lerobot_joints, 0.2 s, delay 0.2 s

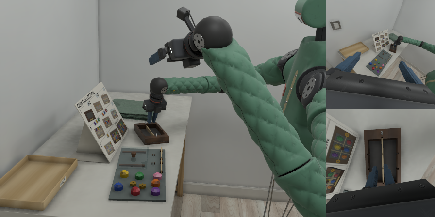R joints 53 53 -59 113 -128 103 103, 740 -336 95, 19 -25 -95, -81 -59 0, 18. L joints 20 69 26 120 -62 78 -16, 572 468 567, 50 -76 -41, -83 -56 2, 110. Torso joints 684. Base. Camera 477 1511 758, 10 -95 -30, -99 -12 3
{"right_j1.pos": 52.9, "right_j2.pos": 53.0, "right_j3.pos": -58.6, "right_j4.pos": 112.7, "right_j5.pos": -128.1, "right_j6.pos": 102.5, "right_j7.pos": 102.9, "right_grip.pos": 16, "left_j1.pos": 19.8, "left_j2.pos": 68.8, "left_j3.pos": 25.8, "left_j4.pos": 119.6, "left_j5.pos": -61.8, "left_j6.pos": 77.7, "left_j7.pos": -15.8, "left_grip.pos": 100, "t1.pos": 683.7, "forward.pos": 0.0, "left.pos": 0.0, "turn_left.pos": 0.0}

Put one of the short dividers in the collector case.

{"right_j1.pos": 54.4, "right_j2.pos": 52.9, "right_j3.pos": -59.9, "right_j4.pos": 116.4, "right_j5.pos": -127.3, "right_j6.pos": 98.9, "right_j7.pos": 89.6, "right_grip.pos": 16, "left_j1.pos": 19.8, "left_j2.pos": 68.8, "left_j3.pos": 25.7, "left_j4.pos": 119.6, "left_j5.pos": -61.8, "left_j6.pos": 77.7, "left_j7.pos": -15.8, "left_grip.pos": 100, "t1.pos": 683.8, "forward.pos": 0.1, "left.pos": 0.0, "turn_left.pos": 0.0}
